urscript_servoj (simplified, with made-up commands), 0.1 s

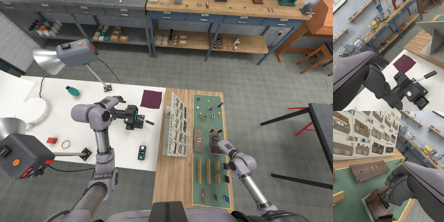R joints -41 34 110 44 -28 -20, 247 -368 86, 3 6 -100, 93 36 5, 24, tips 14 28 125, 22 68 125, 5 67 125, -11 40 65, -27 37 59. L joints 8 10 122 21 -94 -10, 480 270 319, 0 0 -100, -94 34 0, 96, tips 15 12 123, 26 -105 124, 5 -106 125, -16 -106 122, -40 -102 103. Torso joints 732. Base. Head -3 69. Camera 216 -3 939, 36 -2 -93, -5 -100 0
right: servoj([-0.7179, 0.5940, 1.9257, 0.7714, -0.4938, -0.3533])
right: rq_move(192)
right: set_thumb([0.014, 0.028, 0.125])
right: set_index([0.022, 0.068, 0.125])
right: set_middle([0.005, 0.067, 0.125])
right: set_ring([-0.011, 0.040, 0.065])
right: set_little([-0.027, 0.037, 0.059])
left: servoj([0.1477, 0.1754, 2.1347, 0.3627, -1.6345, -0.1742])
left: rq_move(0)
left: set_thumb([0.015, 0.012, 0.123])
left: set_index([0.026, -0.105, 0.124])
left: set_middle([0.005, -0.106, 0.125])
left: set_ring([-0.016, -0.106, 0.122])
left: set_little([-0.040, -0.102, 0.103])
set_torso([0.732])
set_base([0.000, 0.000, 0.0000])
set_head([-0.0497, 1.1998])

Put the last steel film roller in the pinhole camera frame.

right: servoj([-0.7290, 0.6071, 1.9416, 0.7581, -0.4915, -0.3271])
right: rq_move(193)
right: set_index([0.022, 0.066, 0.125])
right: set_middle([0.005, 0.066, 0.125])
right: set_ring([-0.011, 0.040, 0.066])
left: servoj([0.1476, 0.1743, 2.1346, 0.3619, -1.6345, -0.1747])
set_base([0.000, 0.000, -0.0001])
